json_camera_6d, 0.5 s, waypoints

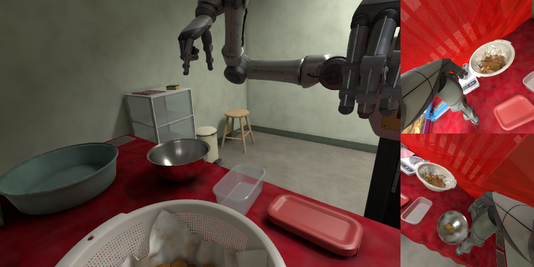R -3 -195 629, 10 94 34, -69 31 -65, 66, tips 9 -6 134, 17 105 136, 7 47 81, -10 44 72. L 216 -52 276, 9 94 34, 69 -31 66, 104, tips 9 10 133, 25 -112 135, 6 -113 135, -11 -113 131. Camera 360, -9 -94 -34
{"right": {"position": [-0.003, -0.195, 0.629], "rotation": [0.714, 0.173, -0.678, -0.693, 0.307, -0.652], "gripper": 0.066, "thumb": [0.009, -0.006, 0.134], "index": [0.017, 0.105, 0.136], "middle": [0.007, 0.047, 0.081], "ring": [-0.010, 0.044, 0.072]}, "left": {"position": [0.216, -0.052, 0.276], "rotation": [-0.718, -0.172, 0.674, 0.689, -0.307, 0.656], "gripper": 0.104, "thumb": [0.009, 0.010, 0.133], "index": [0.025, -0.112, 0.135], "middle": [0.006, -0.113, 0.135], "ring": [-0.011, -0.113, 0.131]}}

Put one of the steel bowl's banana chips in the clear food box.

{"right": {"position": [-0.040, -0.101, 0.648], "rotation": [0.650, 0.203, -0.732, -0.754, 0.289, -0.590], "gripper": 0.037, "thumb": [0.013, 0.015, 0.127], "index": [0.016, 0.084, 0.125], "middle": [0.007, 0.047, 0.081], "ring": [-0.010, 0.044, 0.071]}, "left": {"position": [0.215, -0.052, 0.277], "rotation": [-0.718, -0.173, 0.674, 0.690, -0.306, 0.656], "gripper": 0.104, "thumb": [0.009, 0.010, 0.133], "index": [0.025, -0.112, 0.135], "middle": [0.006, -0.113, 0.135], "ring": [-0.011, -0.113, 0.131]}}
